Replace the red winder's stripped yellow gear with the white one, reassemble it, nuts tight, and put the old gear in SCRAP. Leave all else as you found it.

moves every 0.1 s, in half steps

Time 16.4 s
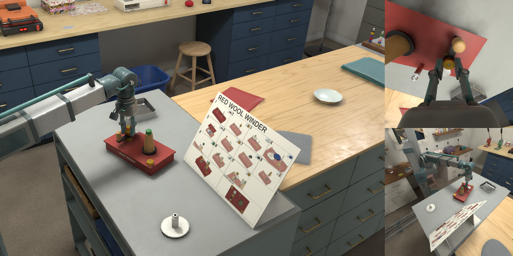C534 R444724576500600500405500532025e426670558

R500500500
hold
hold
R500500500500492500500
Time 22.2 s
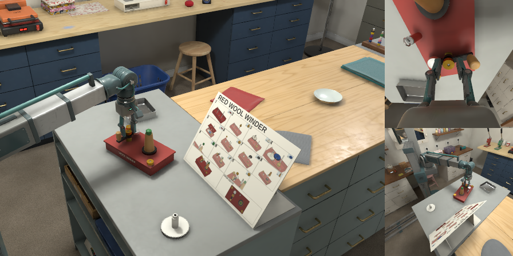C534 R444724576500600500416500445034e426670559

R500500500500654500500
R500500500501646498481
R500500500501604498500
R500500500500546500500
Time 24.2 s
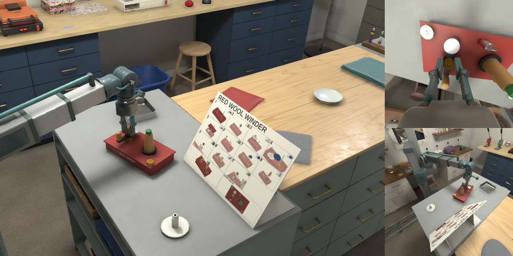C534 R444724576500600501593500464024e426670558

R500500497498348499500
R500500497498346499500
R500500497500346500500
R500500497500346500500
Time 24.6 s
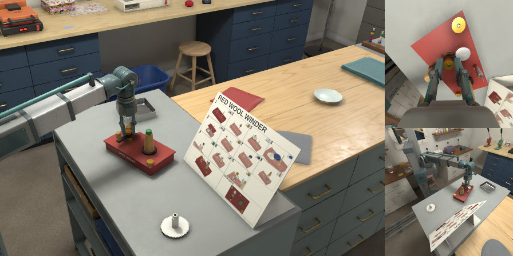C534 R444724576500600500587500550024e426670559

R500500497500346500500
R500500497500346500500
R501500498500346500500
R501500498500354500500
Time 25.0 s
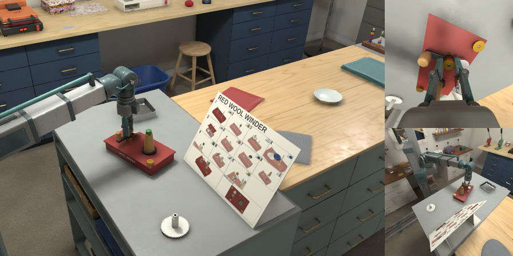C534 R443724576500600500516500599024e426670559

R501500498500396500500
R501500498500444500500
hold
hold
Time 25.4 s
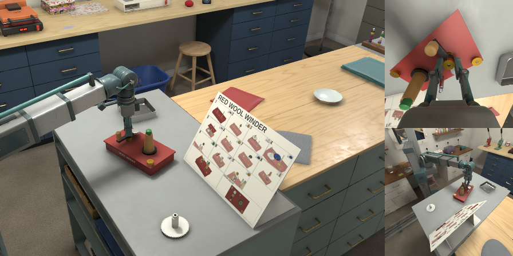C534 R443724576500600500471500596024e426670559

hold
hold
R500500500500502500510
R500500500501510498500
R500500500501550498500
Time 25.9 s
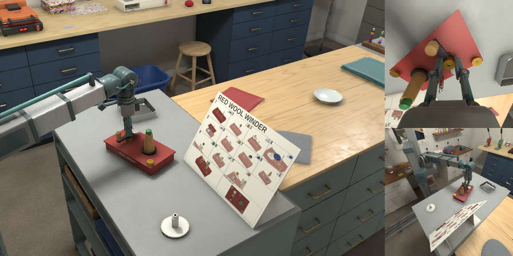C534 R444724576500600500471500596029e426670559

R500500500500596500500
R500500500500632500500
R500500500500648500500
R500500500500652500500
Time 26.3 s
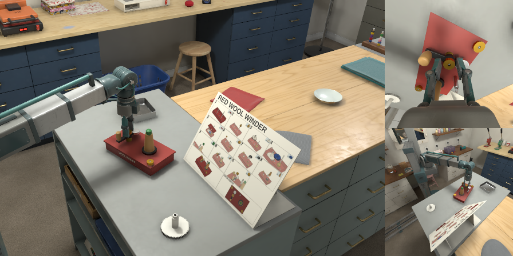C534 R444724576500600500534500594034e426670558

R500500500500654500500
R500500500500654500500
R500500500500654500500
R500500500500654500500
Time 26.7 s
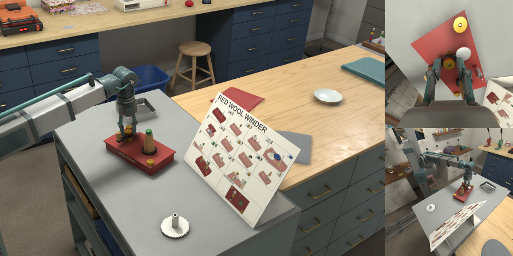C534 R443724576500600500595500532034e426670558

R500500500500654500500
R500500500500654500500
R500500500500652500500
R500500500500652500500
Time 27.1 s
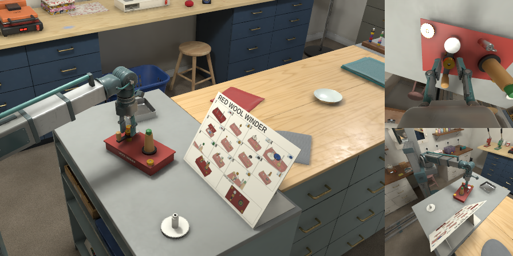C534 R443724576500600500585500447034e426670558

R500500500500654500500
R500500500500654500500
R500500500500654500500
R500500500500654500500
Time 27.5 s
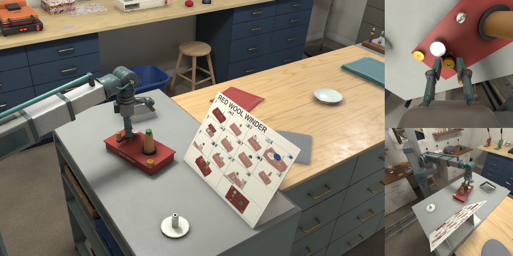C534 R443724576500600500512500401034e426670559

R500500500500654500500
R500500500500654500500
R500500500500652500500
R500500500500652500500
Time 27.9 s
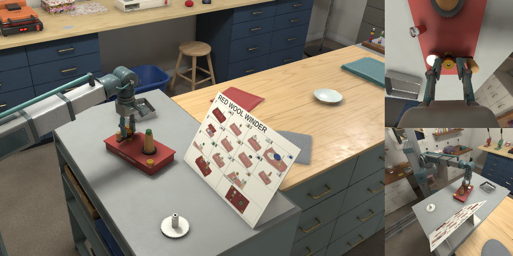C534 R443724576500600500430500428034e426670559

R500500500500654500500
R500500500500654500500
R500500500500646500481
R500500500500602500500
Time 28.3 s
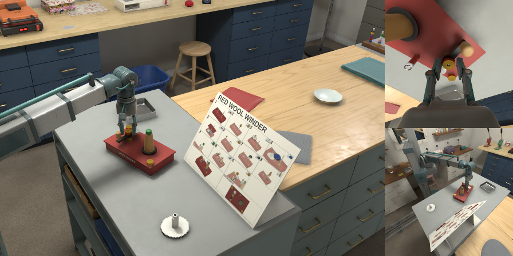C534 R443724576500600500400500508034e426670559

R500500500500546500500
R500500500500470500500
R500498500500410500500
R500498500500368500500
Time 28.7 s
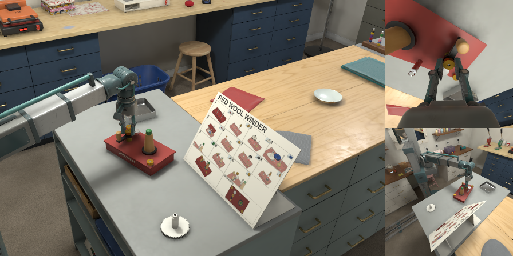C534 R444724576500600500400500510025e426670558

R500500500500352500500
R500500500500348500500
R498498499500348500500
R498498499500346500500
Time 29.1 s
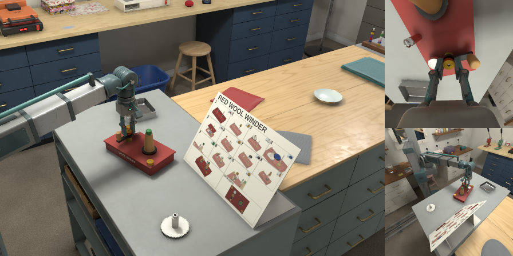C534 R444724576500600500428500431024e426670559

R498498499500346500500
R498498499500346500500
R498498499500346500500
R498498499500346500500
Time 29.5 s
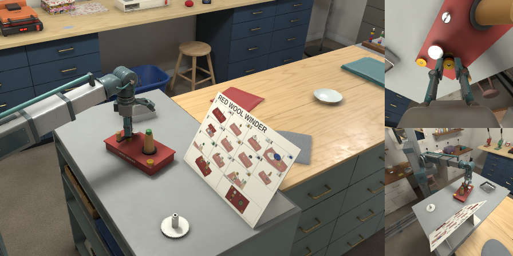C534 R444724576500600500509500400024e426670559

R498498499500346500500
R498498499500346500500
R498498499500346500500
R498498499500346500500
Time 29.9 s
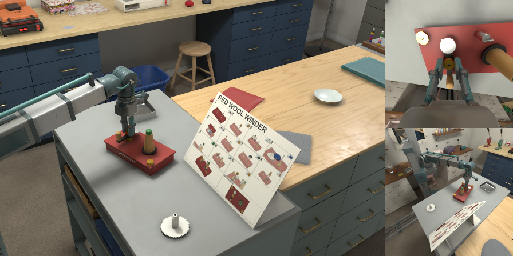C534 R444724576500600500583500444024e426670559

R498498499499346502500
R500498497499348502500
R500500497500348500500
R500498497500346500500
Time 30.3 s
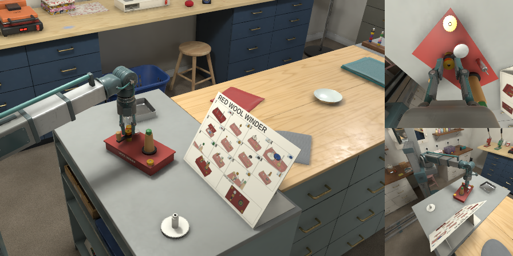C534 R444724576500600500596500529024e426670559

R500498497500346500500
R500498497500346500500
R500498497500346500500
R501498498500346500500
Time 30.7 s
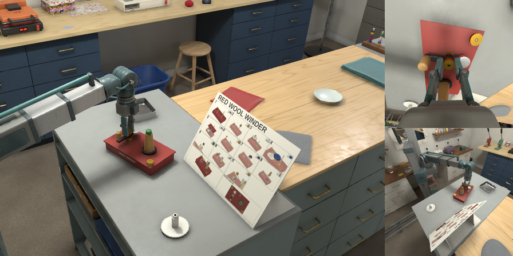C534 R443724576500600500537500593024e426670558

R501498498500354500500
R501498498500396500500
R500498500500444500500
hold
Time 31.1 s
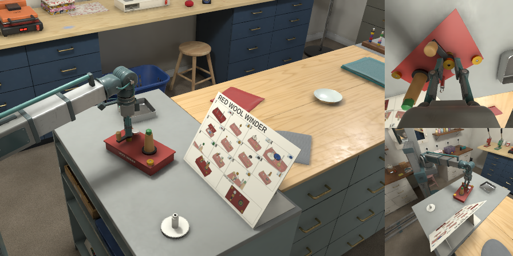C534 R443724576500600500472500596024e426670558

hold
hold
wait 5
R500498500498500499510
R500498500498510499500
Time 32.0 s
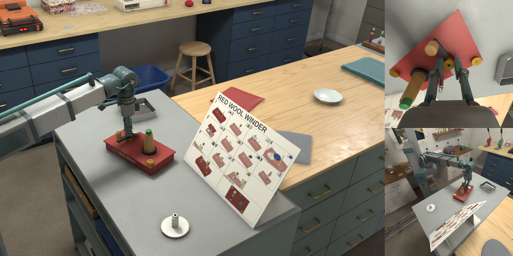C534 R443724576500600500470500596025e426670558

R500498500500550500500
R500498500500596500500
R500500500500632500500
R500500500500648500500
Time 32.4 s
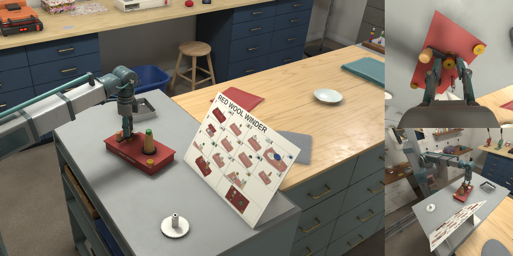C534 R444723576500600500524500597034e426669559

R500500500500652500500
R500500500500654500500
R500500500500654500500
R500500500500654500500
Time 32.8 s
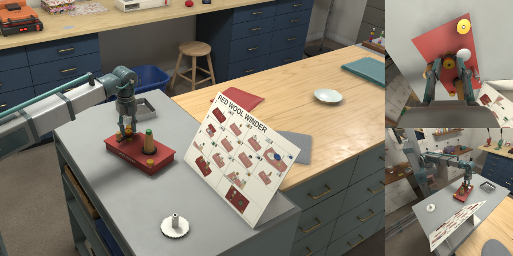C534 R443723576500600500591500543034e426669559

R500500500500652500500
R500500500500652500500
R500500500500654500500
R500500500500654500500
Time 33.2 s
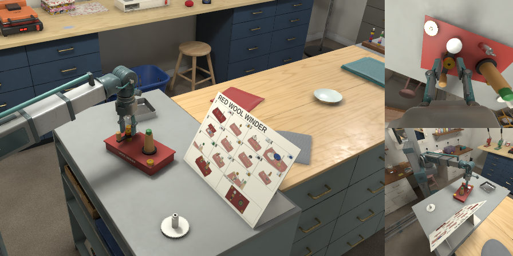C534 R443723576500600500590500457034e425669559

R500500500500654500500
R500500500500654500500
R500500500500654500500
R500500500500654500500
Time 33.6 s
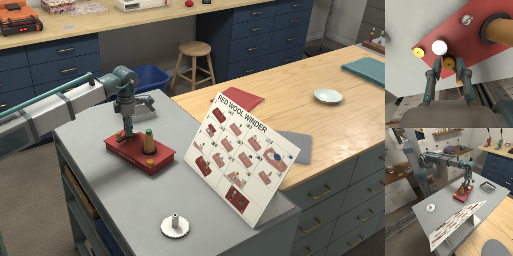C534 R443723576500600500523500403034e426669559

R500500500500652500500
R500500500500652500500
R500500500500654500500
R500500500500654500500
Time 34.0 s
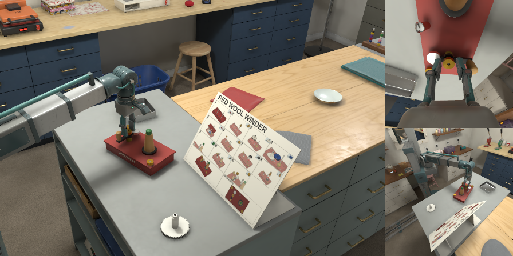C534 R443723576500600500439500421034e426669559

R500500500500654500500
R500500500501654498500
R500500500501654498500
R500500500500644500481
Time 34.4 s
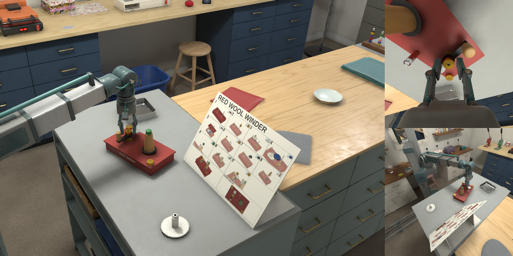C534 R443723576500600500400500498034e426669559

R500500500500602500500
R500500500500546500500
R498500499500470500500
R498500499500410500500
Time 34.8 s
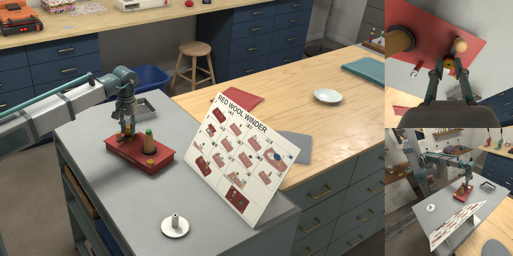C534 R444723576500600500402500518025e426669559

R498500499500368500500
R498500499500352500500
R498500499500348500500
R498500499500348500500
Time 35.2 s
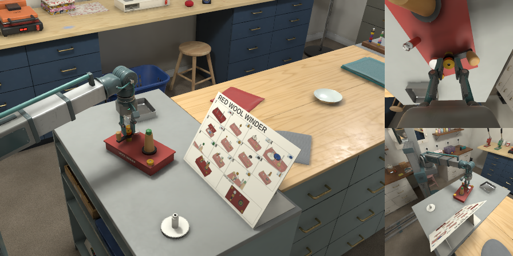C534 R444723576500600500421500439024e426669558

R498500499500346500500
R498500499500346500500
R498500499500346500500
R498500499500346500500
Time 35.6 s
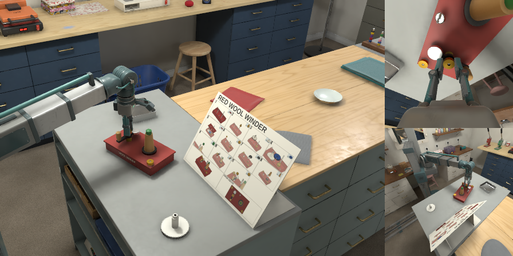C534 R444723576500600500498500400024e426669558

R498500499500346500500
R498500499500346500500
R498500499500346500500
R498500499500346500500
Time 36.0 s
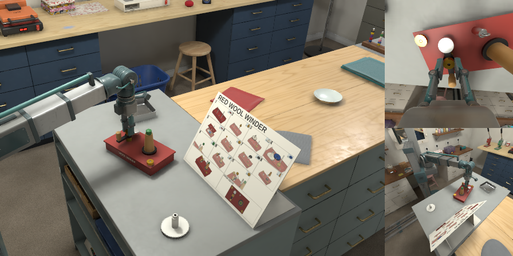C534 R444723576500600500576500435024e426669558

R498500499500346500500
R498500499500346500500
R498500499500346500500
R498500499500346500500
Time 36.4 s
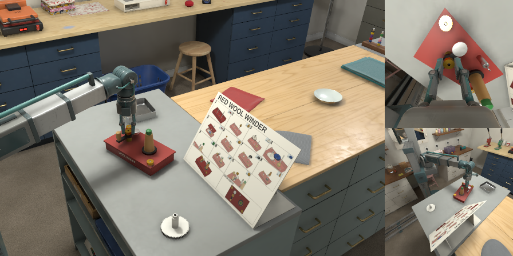C534 R444723576500600500598500519024e426669558

R498500499500348500500
R498500499500348500500
R498500499500346500500
R498500499500346500500
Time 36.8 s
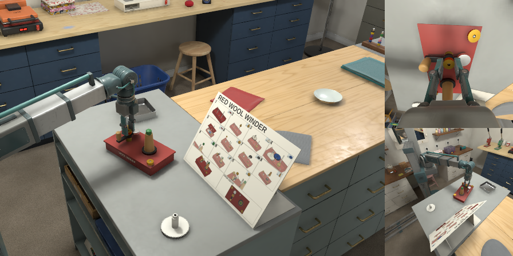C534 R444723576500600500548500588024e426669558

R498500499500346500500
R498500499500354500500
R498500499500396500500
R498500499500444500500
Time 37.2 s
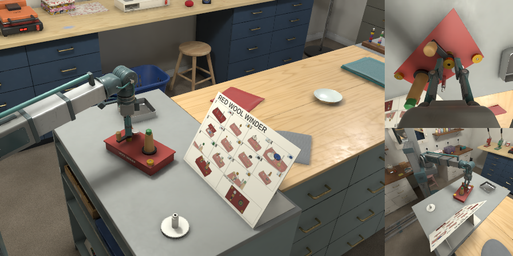C534 R444723576500600500475500597024e426669559

R498500499500480500500
hold
hold
hold
R498500499500502500510
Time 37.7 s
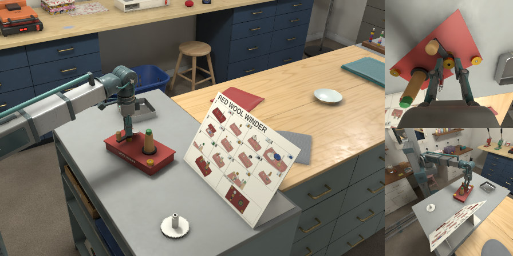C534 R444723576500600500470500595024e426669559

R498500499500510500500
R498500499500552500500
R500500500500598500500
R502500501500632500500
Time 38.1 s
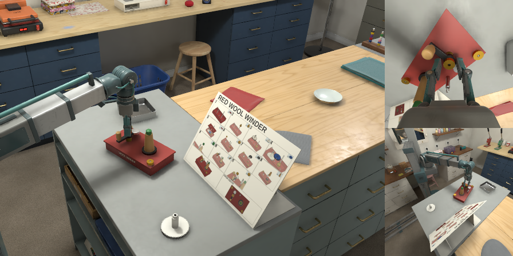C534 R443723576500600500503500600034e425669558

R502500501500648500500
R500500500500652500500
R500500500500654500500
R500500500500654500500
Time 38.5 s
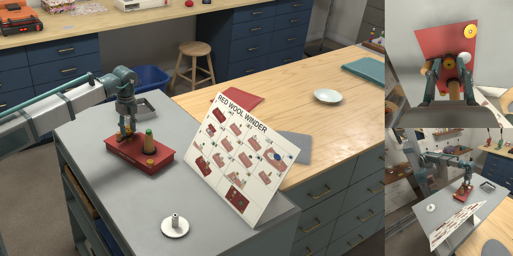C534 R443723576500600500579500562034e426669558

R500500500500654500500
R500500500500652500500
R500500500500652500500
R500500500500654500500
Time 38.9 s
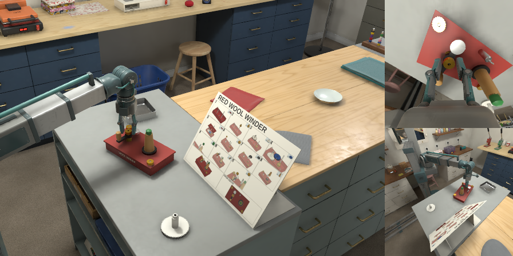C534 R443723576500600500598500478034e426669558

R500500500500654500500
R500500500500654500500
R500500500500654500500
R500500500500654500500
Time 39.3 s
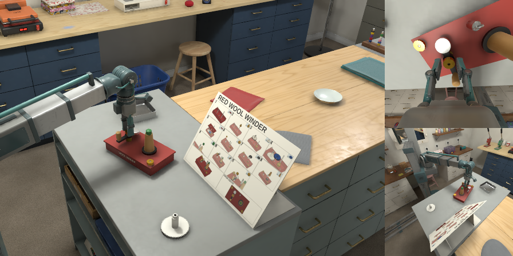C534 R443723576500600500544500410034e425669558

R500500500500654500500
R500500500500652500500
R500500500500652500500
R500500500500654500500
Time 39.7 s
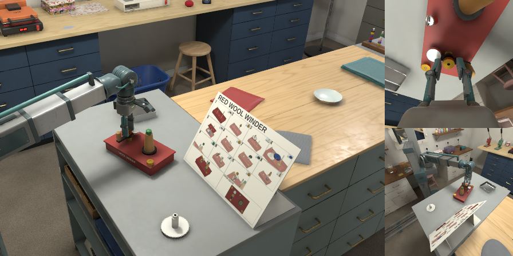C534 R443723576500600500458500409034e426669559

R500500500500654500500
R500500500500654500500
R500500500500654500500
R500500500500654500500
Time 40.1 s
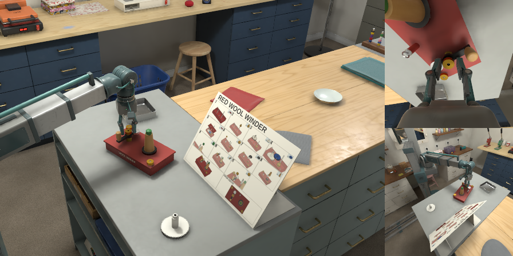C534 R443723576500600500403500476034e426669559

R500500500500644500481
R500500500500602500500
R500500500500546500500
R500500500500470500500
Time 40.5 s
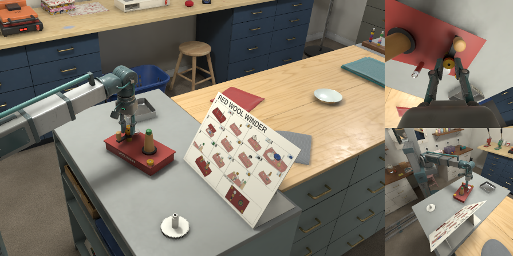C534 R444723576500600500404500528025e426669559

R500500500500410500500
R500500500500368500500
R500500500500352500500
R497500500500348500500
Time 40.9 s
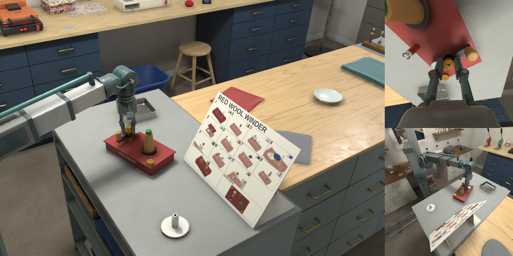C534 R444723576500600500409500458024e426669559

R497500500500348500500
R497500500500346500500
R498500499500346500500
R498500499500346500500
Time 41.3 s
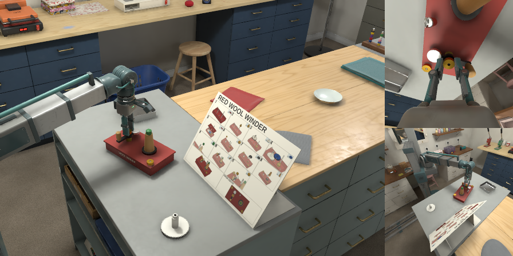C534 R444723576500600500476500403024e425669559

R498500499500346500500
R498500499499346502500
R498500499499346502500
R498500499499346502500
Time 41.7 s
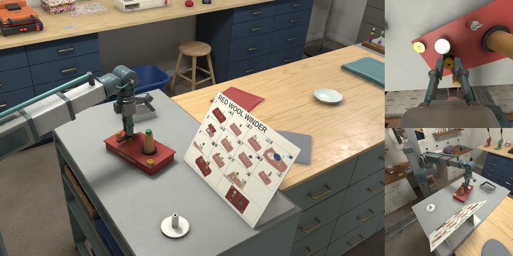C534 R444723576500600500560500420024e426669559

R498500499500346500500
R498500499500346500500
R498500499500346500500
R498500499499346502500
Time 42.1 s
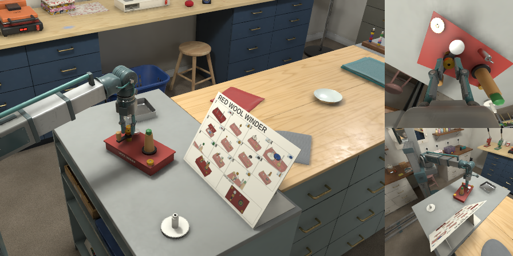C534 R444723576500600500600500497024e426669558

R498500499500348500500
R498500499500348500500
R498500499500346500500
R498500499500346500500
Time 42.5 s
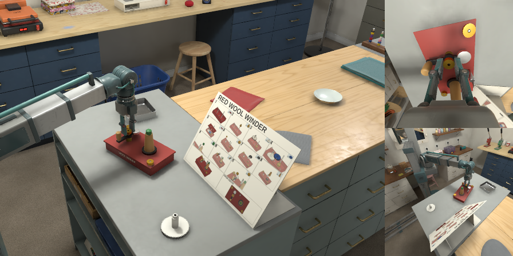C534 R443723576500600500566500575024e426669558

R500500500500346500500
R500500500500346500500
R500498500500354500500
R500496500500396500500
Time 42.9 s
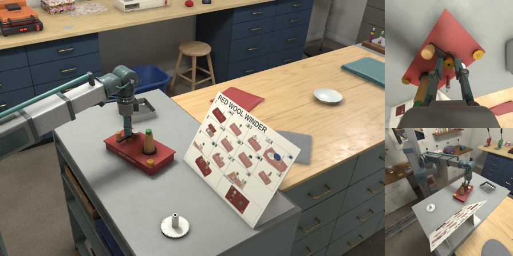C534 R443723576500600500485500599024e426669558

R500494500500444500500
R500494500
hold
hold
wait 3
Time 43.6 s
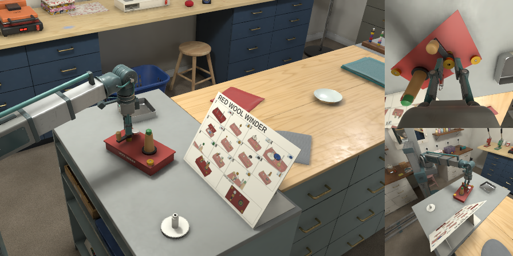C534 R443722576500600500470500596024e426668559

hold
R500502500
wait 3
R500494500
R500486500
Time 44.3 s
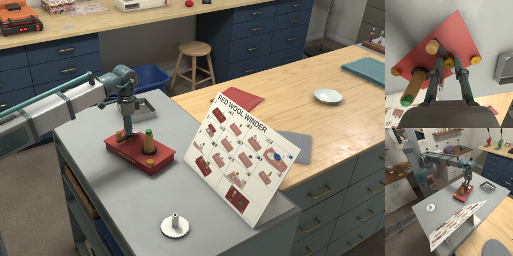C534 R443722576500600500470500596024e426668559

R500476500
R496470502500504500500
R481476513500524500500
R460488528500548500500
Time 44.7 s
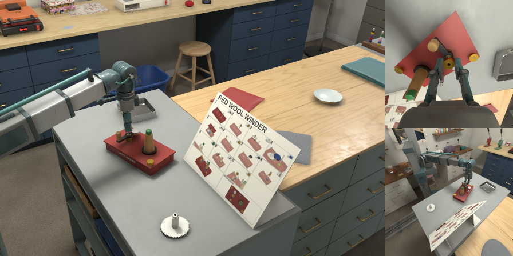C534 R443718576500600500474500597024e425665559

R437510543500572500500
R422530552500588500500
R414548556500598500500
R412560560500602500500
